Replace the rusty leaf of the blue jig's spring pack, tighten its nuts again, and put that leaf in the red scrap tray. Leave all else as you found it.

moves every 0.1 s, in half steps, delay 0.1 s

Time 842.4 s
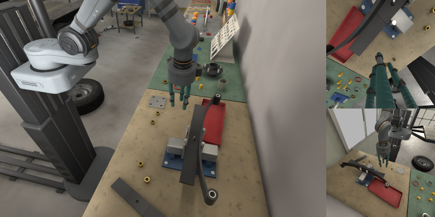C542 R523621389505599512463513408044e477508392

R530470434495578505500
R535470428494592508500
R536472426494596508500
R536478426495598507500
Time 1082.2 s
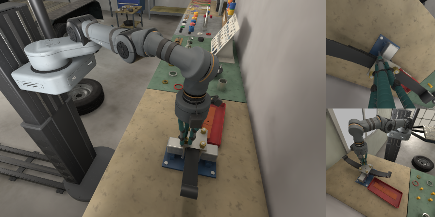C542 R525626344500600500417500555018e480556383

R500504502498610500500
R500504502498608500500e499498504
R500504502500600502500
R500504502500582502510e502496500
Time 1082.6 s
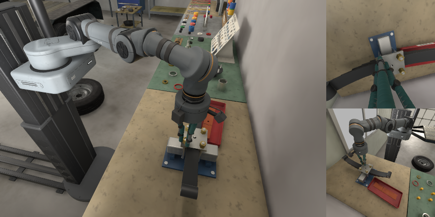C542 R525626344501600500494500600018e480556383

R500504502500546500500
R500502502500506500500
R500502502500466502500
R500502502500434502500
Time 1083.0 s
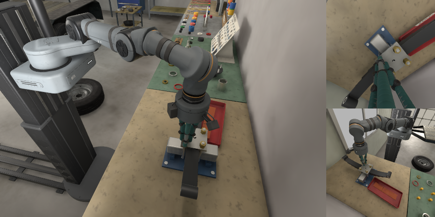C542 R525626344501600500521500598018e480555384

R500500500502410500500
R500498498502396498500
R499498496502392498500
R498500498500392500500
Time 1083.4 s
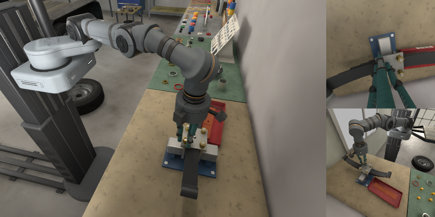C542 R525626344500600500459500591028e480551383

R500500500500390500500
R500498502500390500500e502484500
R500498500502390500500
R500500500502390500500
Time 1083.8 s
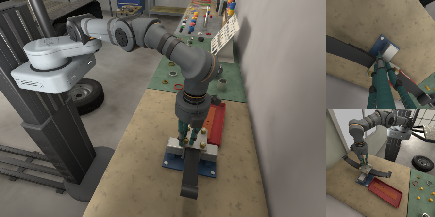C542 R525626344500600500405500532028e480546383

R500500498500390500500
R500500498500390500500e502484498
R500498502502390500500
R500500500502390500500
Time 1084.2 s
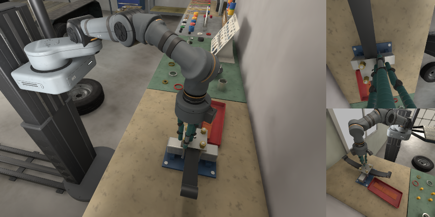C542 R525626344500600500419500442028e481541382

R500500500502390500500e500488498
R500500500500392500500
R500500500500392500500
R500500500500390500500
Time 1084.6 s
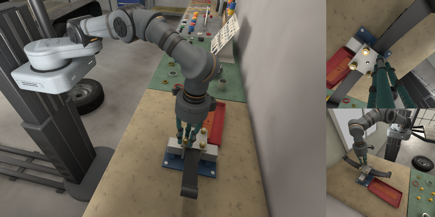C542 R525626344500600500489500401028e481538381

R500498498502390500500
R500500500502390500500e499490496
R500500500500390500500
R500500502500390500500
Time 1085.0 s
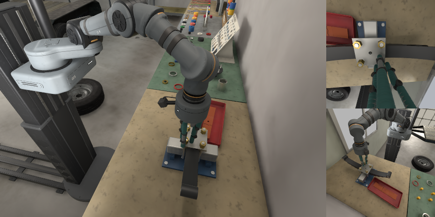C542 R525626344500600500558500418028e481535381

R500498500500390500500
R500500498500394500500
R500500500502404502500
R500498500502422502486e503498493
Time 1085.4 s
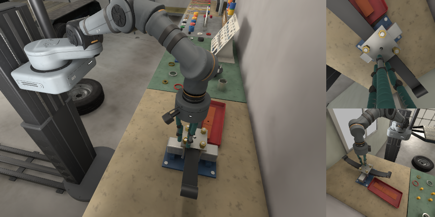C542 R525626344500600499599499487028e481532380

R500500500500452500500
R498502500500480500500
R500500502500494500500
hold
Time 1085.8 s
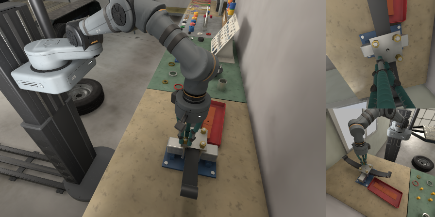C542 R525626344500600500596500527019e482531379

hold
hold
hold
R500500500500536500500
R500500500500572500500
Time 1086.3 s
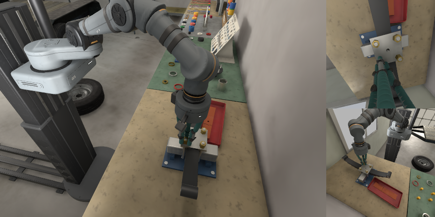C542 R525626344500600500597500524018e482531379

R500500500500594500500
R500500500498604500500
R500500500498608500500e496516511
R500500500498610500500
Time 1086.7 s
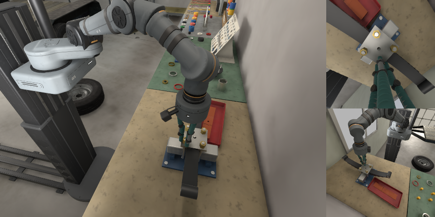C542 R525626344500600500588500453018e482533380

R500500500498612500500
R500500500500610500500
R500500500500610500500e497520505
R500500500498610500500
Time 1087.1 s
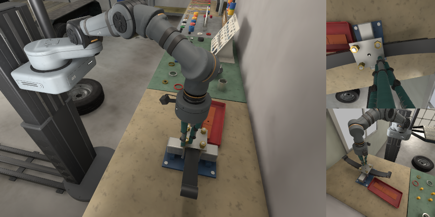C542 R525626344500600500514500401018e481537381

R500500502498610500500
R500500502500610500500
R500500500500610500500
R500500502498610500500e499522506
